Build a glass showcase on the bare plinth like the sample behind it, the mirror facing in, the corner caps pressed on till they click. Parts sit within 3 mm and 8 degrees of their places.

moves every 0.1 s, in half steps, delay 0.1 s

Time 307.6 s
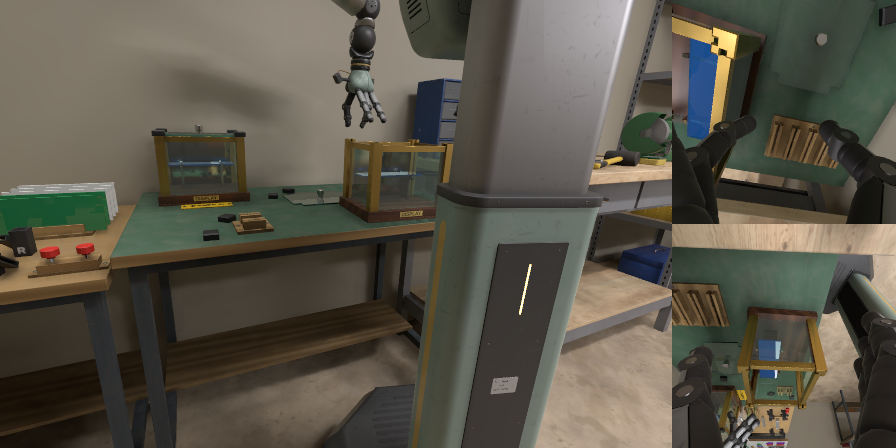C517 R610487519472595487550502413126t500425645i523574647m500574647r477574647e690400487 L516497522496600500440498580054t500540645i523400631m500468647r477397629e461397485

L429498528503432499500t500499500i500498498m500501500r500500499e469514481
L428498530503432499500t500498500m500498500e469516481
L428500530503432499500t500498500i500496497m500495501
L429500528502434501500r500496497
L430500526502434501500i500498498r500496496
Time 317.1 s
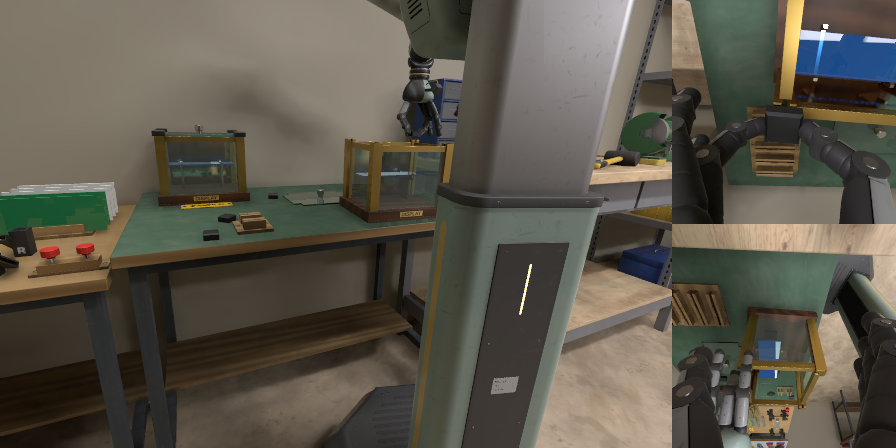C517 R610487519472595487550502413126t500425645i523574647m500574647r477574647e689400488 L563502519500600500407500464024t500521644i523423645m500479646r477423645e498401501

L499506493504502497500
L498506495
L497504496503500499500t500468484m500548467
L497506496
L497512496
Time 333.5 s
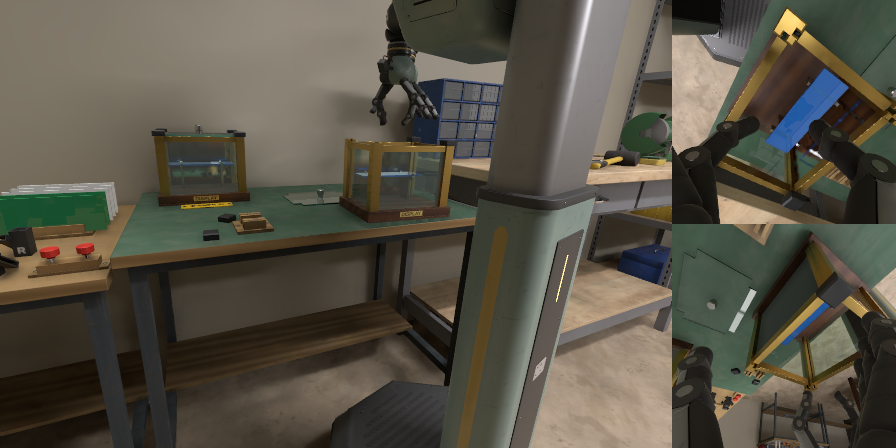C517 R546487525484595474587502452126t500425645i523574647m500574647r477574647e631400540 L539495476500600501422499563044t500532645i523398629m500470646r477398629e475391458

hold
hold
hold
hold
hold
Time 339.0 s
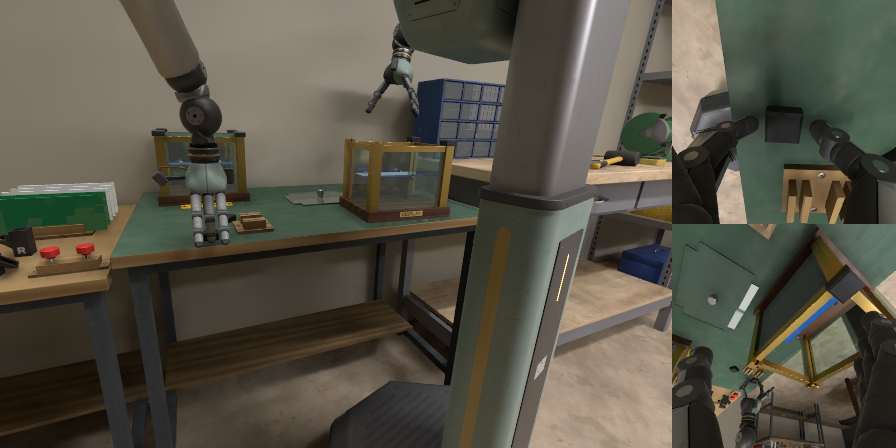C517 R544487525484595474588502453126t500425645i523574647m500574647r477574647e628400541 L436556421500600501464500593045t500532645i523398629m500470646r477398629e428433365

Lt500495500m500504500
Lt500495500m500504500
Lt500495500m500504500
Lt500495500m500504500
Lt500495500m500504500
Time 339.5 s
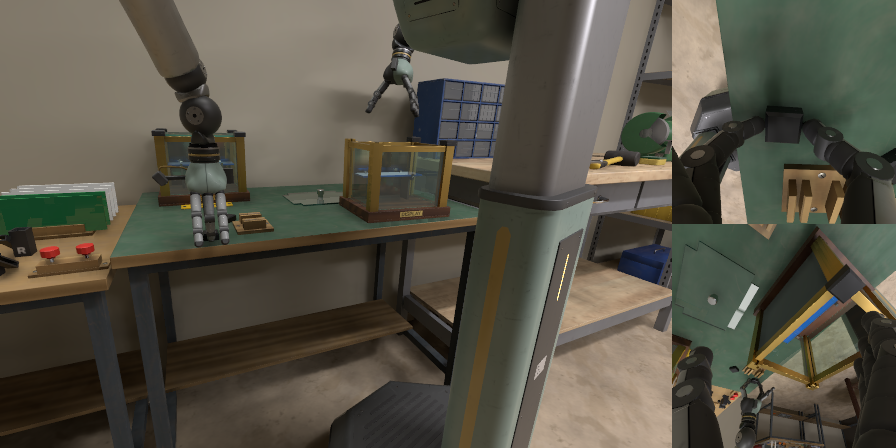C517 R544487525484595474588502453126t500425645i523574647m500574647r477574647e628400541 L436556421500600500464500593032t500526645i523398629m500476646r477398629e429433365

L503494499t500499500m500501500
L503472499t500487496i500502502m500519494r500502502
L500444500t500475489i500506505m500537481r500506505
L502420501t500466481m500548468
L504402502i500506505m500547469r500506505
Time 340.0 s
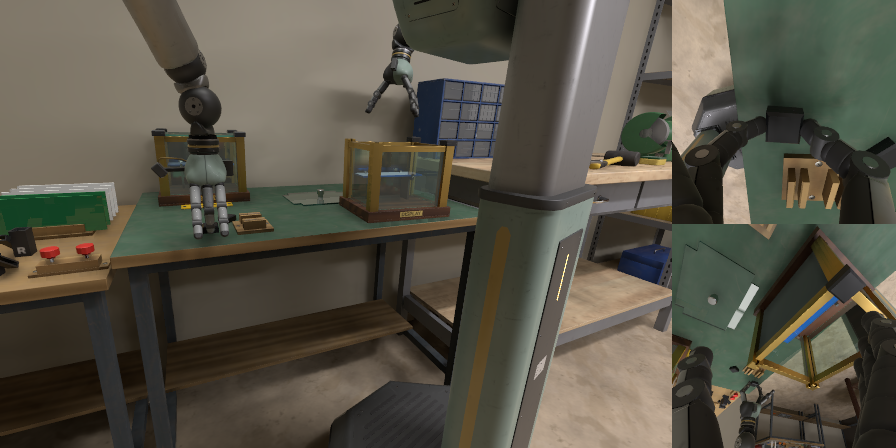C517 R544487525484595474588502453126t500425645i523574647m500574647r477574647e628400541 L436550421500600500464500593026t500523645i523399631m500479646r477399631e429430363

L504396502t500466482i500506505m500548469r500506505e505460476
L507398503498502499500t500467483i500507505r500507505
L525406512498512499500i500507505m500548468r500507505
L546414520500522500500
L569436528500532500500i500505503r500505503
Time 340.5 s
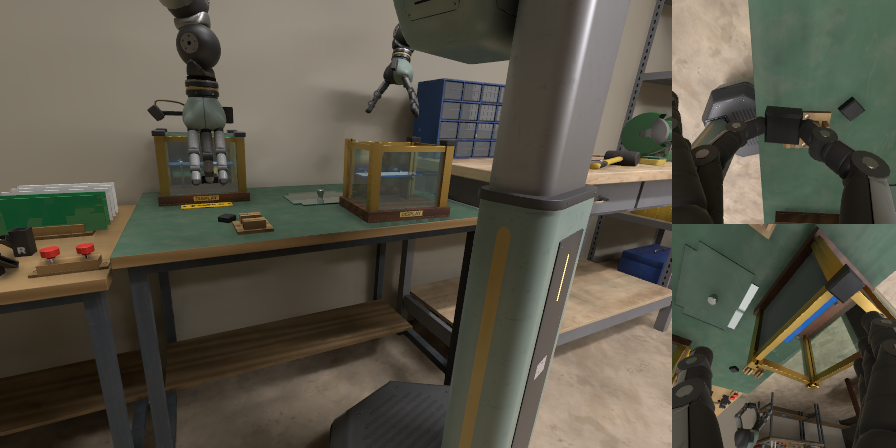C517 R544487525484595474588502453126t500425645i523574647m500574647r477574647e628400541 L438523422500600500467500595024t500521644i523409639m500479646r477409639e431421355

L585458536498542499500
L594474540498546499500
L594480540500546500500i500503502r500504502e483480596
L594482540501546498500e488464605
L597482539501546498500e498464621
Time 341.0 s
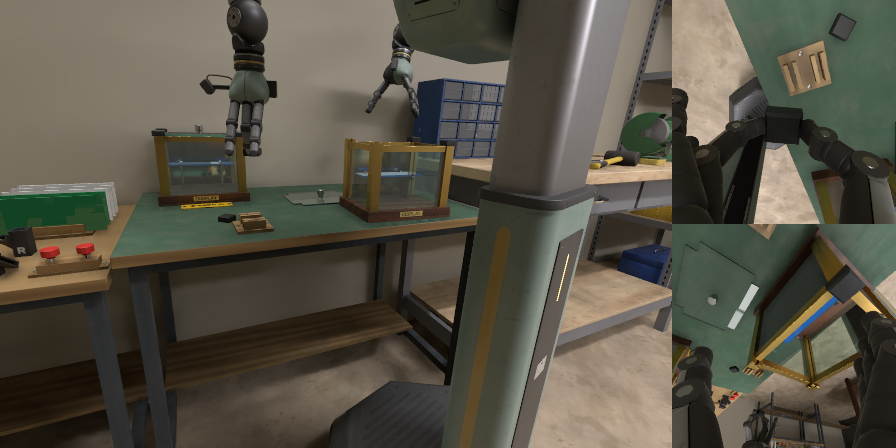C517 R544487525484595474588502453126t500425645i523574647m500574647r477574647e628400541 L460512431499600500505500600024t500521644i523414642m500479646r477415642e427416372

L597482539501546498500i500501500r500503502e506474622
L596482541501546498500e521468632
L594482540501546498500e534458633
L593484537500546500500i500502501r500500499e543468629
L595482538500546500500i500504502r500499499e552478624
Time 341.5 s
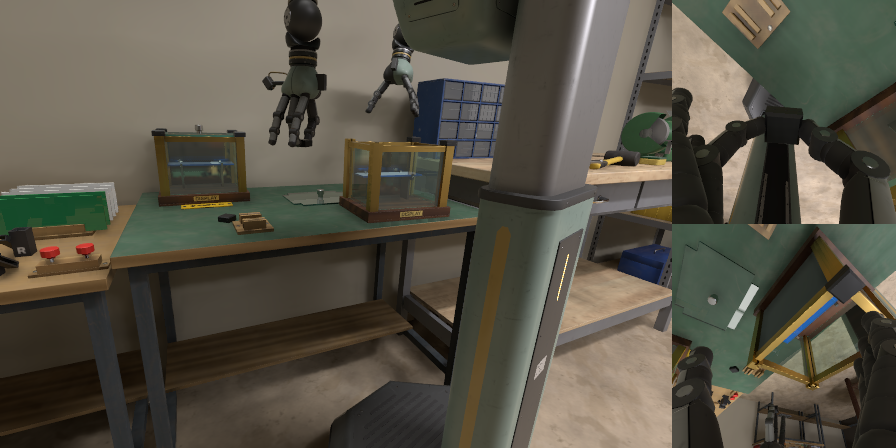C517 R544487525484595474588502453126t500425645i523574647m500574647r477574647e628400541 L483508442499600500543500590024t500521644i523417643m500479646r477418644e430406407

L595482538501546498500r500500499e561484613
L595482538501546498500r500503501
L593482537501546498500
L593484537501546498500
L587486535501544498500
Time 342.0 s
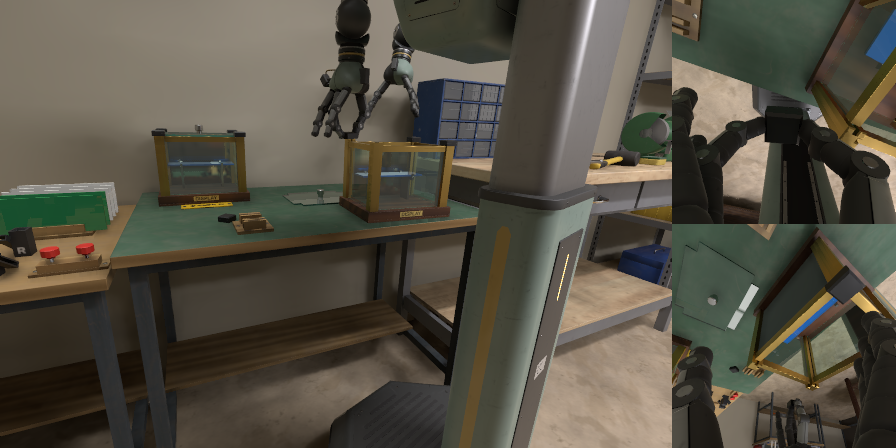C517 R545487525484595474588502453126t500425645i523574647m500574647r477574647e628400541 L512503454499600500580501559024t500521644i523420645m500479646r477421644e447401439

L569494528501534498500
L543504516500522500500
L522508506500512500500
L504506500
hold
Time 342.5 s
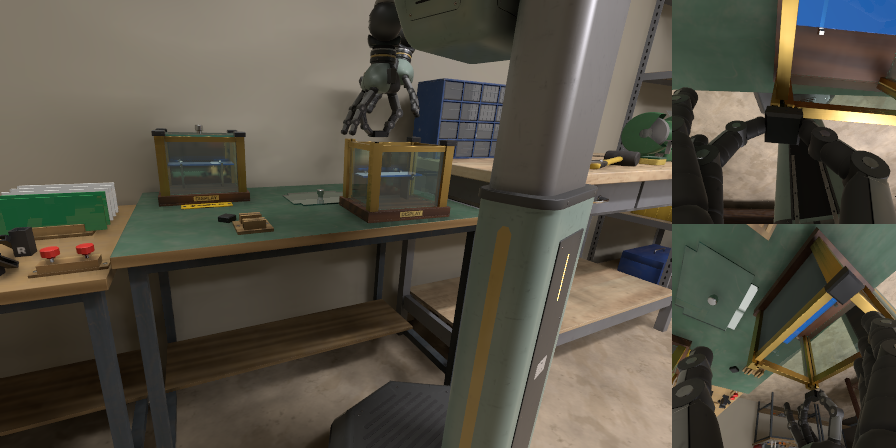C517 R545487525484595474588502453126t500425645i523574647m500574647r477574647e628400541 L528502461499600499594501535024t500521644i523420645m500479646r477421645e462401452

hold
hold
hold
hold
hold
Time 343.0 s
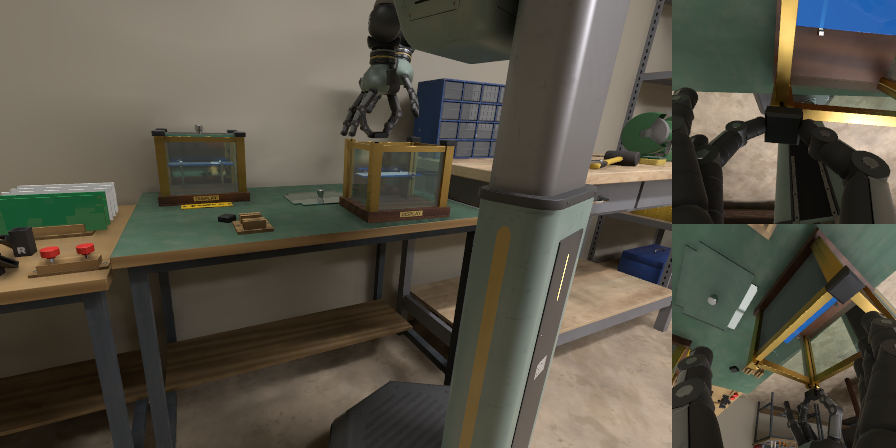C517 R545487525484595474588502453126t500425645i523574647m500574647r477574647e628400541 L528503461500600499594501535024t500521644i523420645m500479646r477421645e462402452

L498500495
hold
hold
hold
L499504497
L497508496501502503500
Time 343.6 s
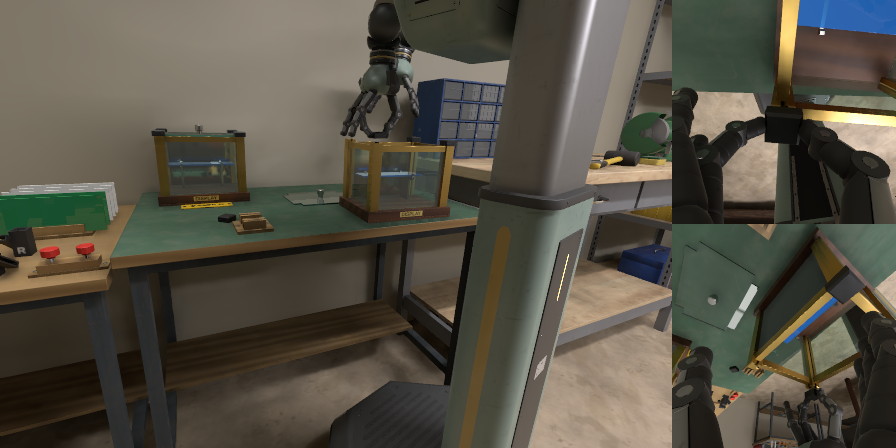C517 R545487525484595474588502453126t500425645i523574647m500574647r477574647e628400541 L527503461500600500594500535024t500521644i523420645m500479646r477421645e461402452

hold
L500504496
L500508496
L499512497
L499514497
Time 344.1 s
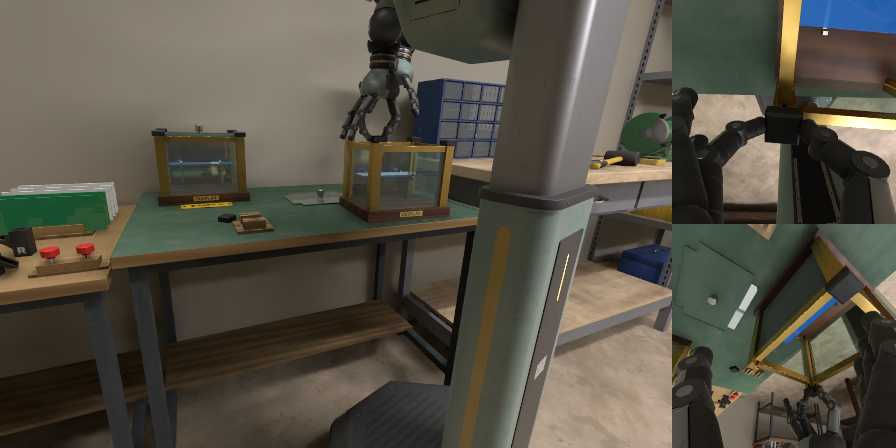C517 R545487525484595474588502453126t500425645i523574647m500574647r477574647e628400541 L527505461498600500594502534024t500521644i523420645m500479646r477421645e462403453

L500516496e509506504
L502518496e506508505
L499524497
L497530496
L495536496499500502500
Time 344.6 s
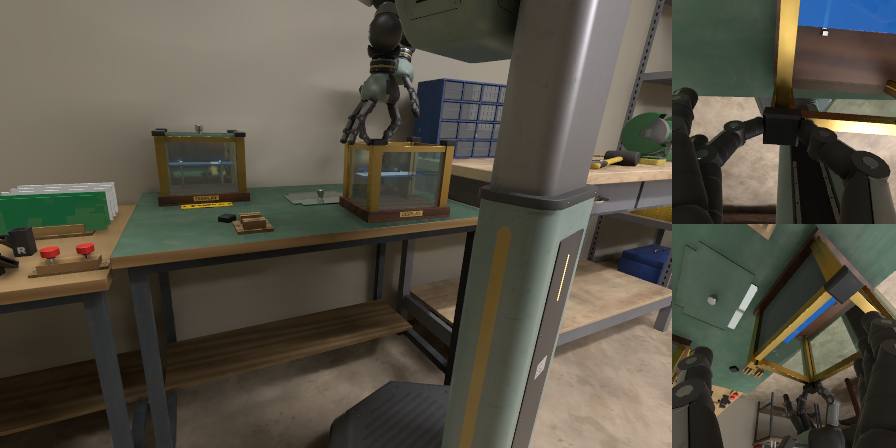C517 R545487525484595474588502453126t500425645i523574647m500574647r477574647e628400541 L527507461499600500594501534024t500520643i523420645m500478645r477421645e463404454

L495538496
hold
hold
hold
hold
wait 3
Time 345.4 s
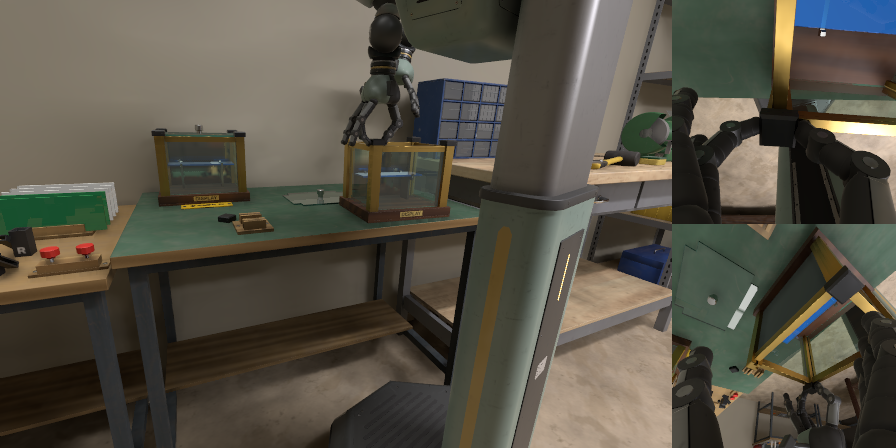C517 R545487525484595474588502453126t500425645i523574647m500574647r477574647e628400541 L528508461499600501594501534024t500517641i523420645m500475645r477421645e463405454

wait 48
L494524493t500477490i500501500m500544478
L494516493t500491497m500519495
L494512495t500500499i500499500m500500501
L495508496t500500499i500499500
L498506495m500499500
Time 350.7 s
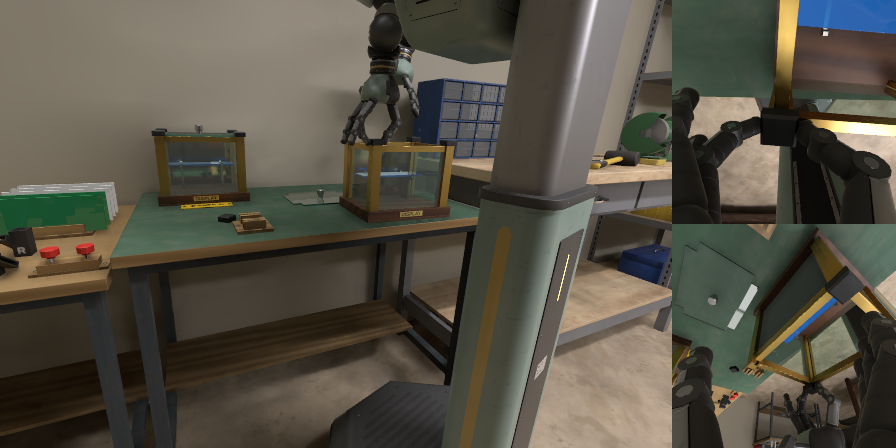C517 R545487525484595474588502453126t500425645i523574647m500574647r477574647e628400541 L527508461499600500594501534027t500519641i523421645m500474645r477421645e463404454

L498504495t500500501
L498502495t500502501m500499500
L497494496t500504501m500497500
L498468499501500498500
L494444499504498497500t500503500
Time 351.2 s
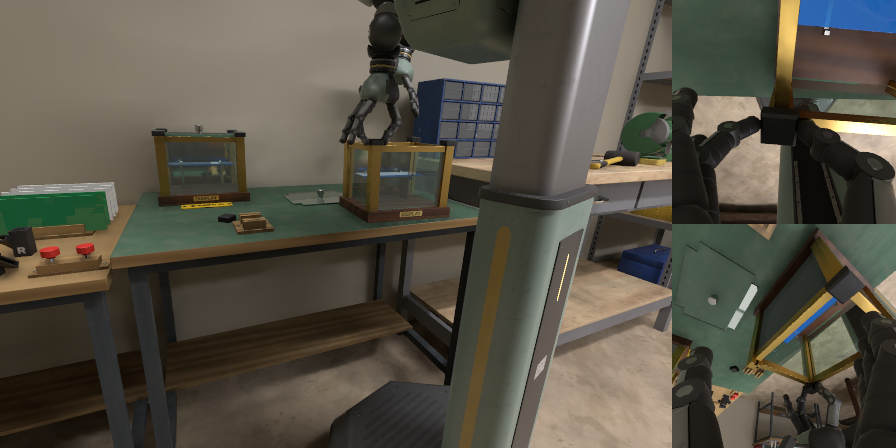C517 R545487525484595474588502453126t500425645i523574647m500574647r477574647e628400541 L527507461498600500594502534033t500521641i523420645m500471646r477421645e463404454

L454452494503488499500t500505501i500493496m500500499r500492496
L413476487500476500500t500507502i500487492m500500501r500484491
L390490485500470500500t500507503i500483489r500484490
L387498486500470500500t500506503i500487491m500499501r500485490
L389500487500472500500t500504502i500489492r500490492
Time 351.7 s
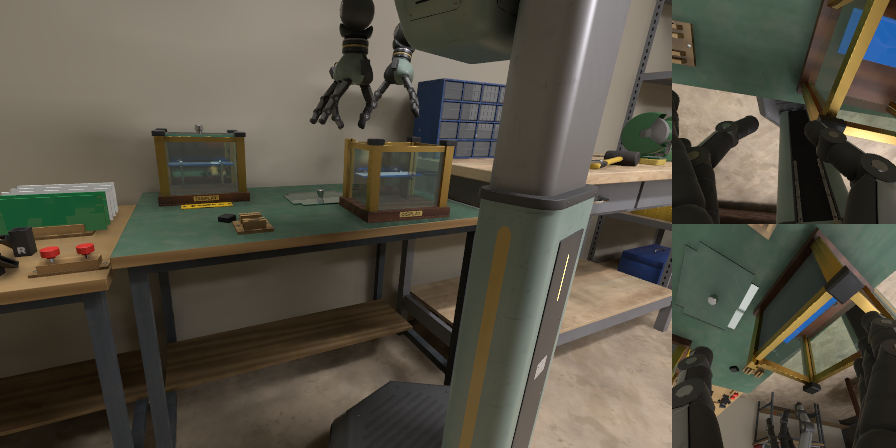C517 R544487525484595474588502453126t500425645i523574647m500574647r477574647e628400541 L508498459499600501586500550041t500529644i523407636m500470647r477407636e447398438

L391500486500470500500t500503501r500493495e438502393
L393500487500470500500i500496496
L391500488500472500500i500498498r500496496
L389500487499472502500r500497497
L390502485499470502500r500497497
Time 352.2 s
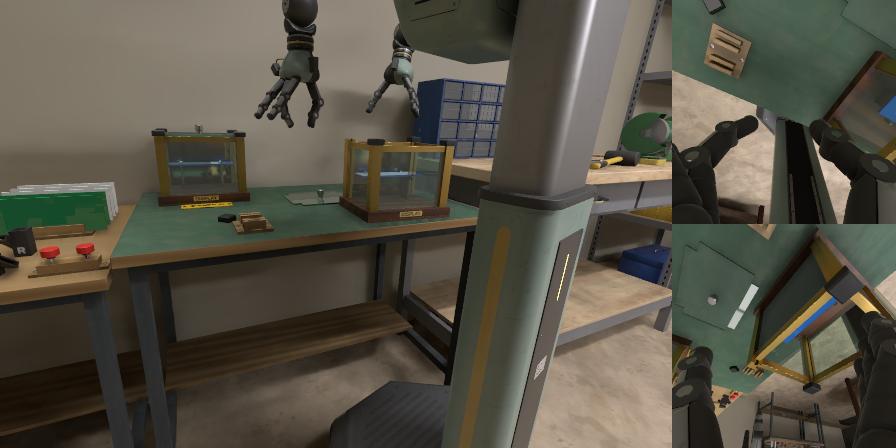C517 R545487525484595474588502453126t500425645i523574647m500574647r477574647e629400541 L481498457500600501571499570045t500532645i523399630m500469647r477400631e431399408

L391504486500470500500r500496496
L393510487500472500500r500496496e489514435
L394522490499472502500e492514452
L400536488499472502500e494522466
L415560488499476502500e493534481
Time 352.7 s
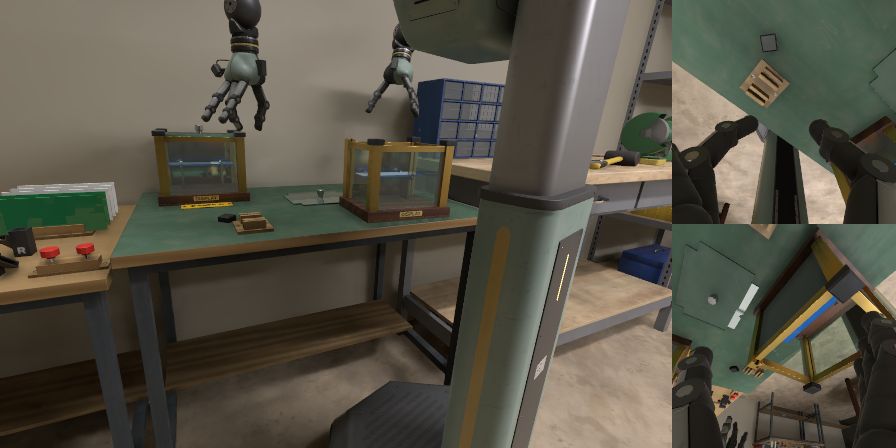C517 R544487525484595474588502453126t500425645i523574647m500574647r477574647e629400541 L448501453500600500547499588045t500532645i523398629m500469647r477400631e427404388

L435580491501482503500e494538499
L459598494501490503500
L482604496501496503500
L495610496
L501608498
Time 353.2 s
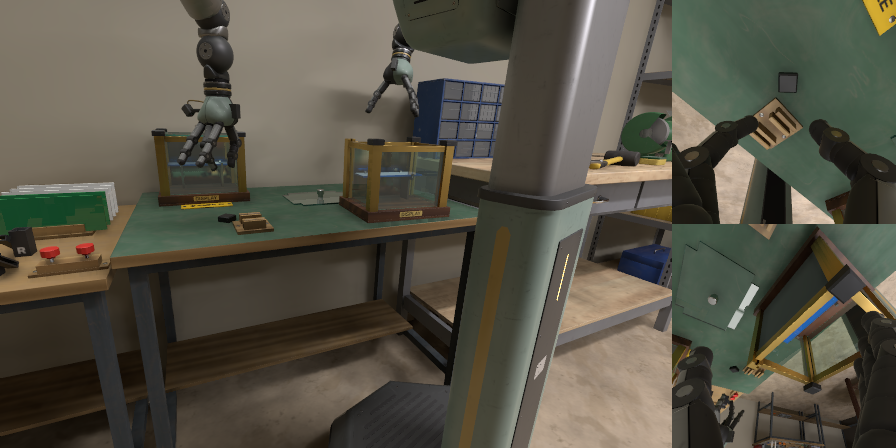C517 R544487525484595474588502453126t500425645i523574647m500574647r477574647e628400541 L434526452500600500536500593045t500532645i523397629m500469647r477400631e426415387

L503592499e502558523
L504570497e504554515
L504538497
L503510499
L501500498
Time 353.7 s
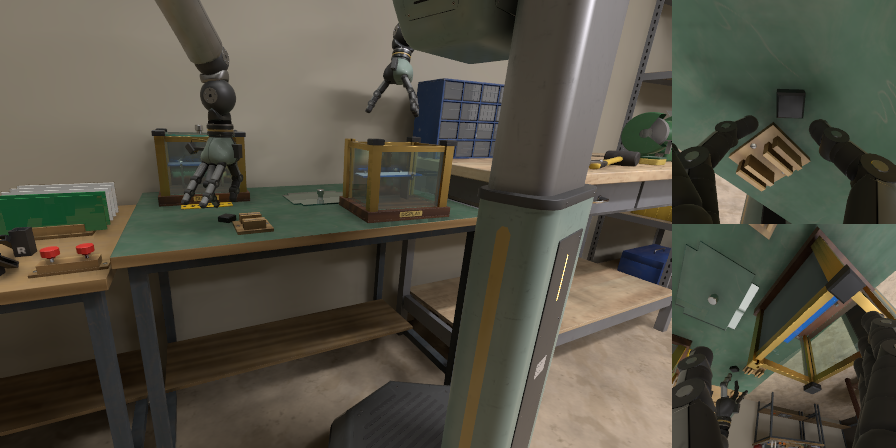C517 R544487525484595474588502453126t500425645i523574647m500574647r477574647e629400541 L435545452500600501536500593045t500532645i523397629m500469647r477400631e426428392

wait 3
L503498499
hold
L502498501
hold
hold
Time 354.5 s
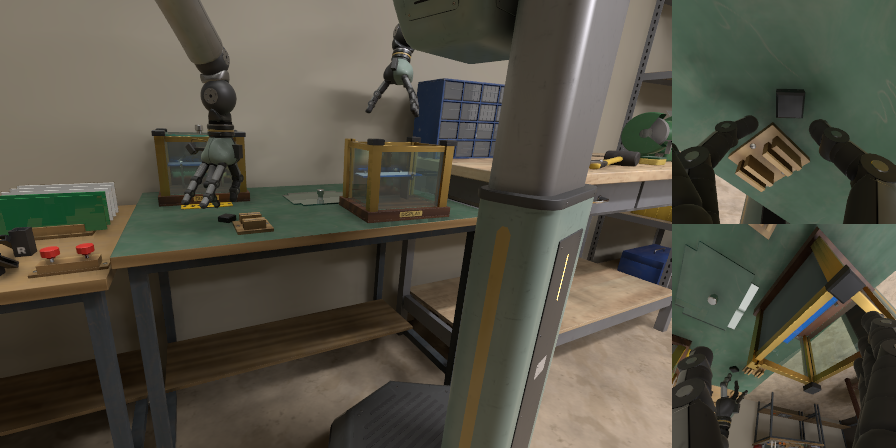C517 R544487525484595474588502453126t500425645i523574647m500574647r477574647e629400541 L435545452499600501536499593045t500532645i523397629m500469647r477400631e426428392

hold
L503516504498494499500
L503530508498490499500
L503526508500492500500
L500514504
